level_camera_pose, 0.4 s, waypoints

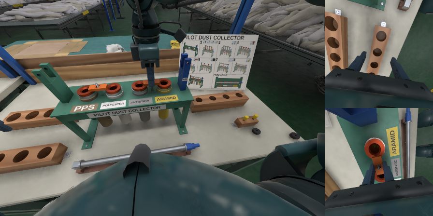R -39 212 316, 0 100 0, 16 0 -99, 23. L -472 286 133, 0 100 1, 16 1 -99, 70. Base. Head -10 48. Camera 450, 0 75 67, 100 0 0
R490553329500600500516500401023 L382572283500600501516501401070 B500500500 E500500

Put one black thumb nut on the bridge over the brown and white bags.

R490553329500600500516500401036
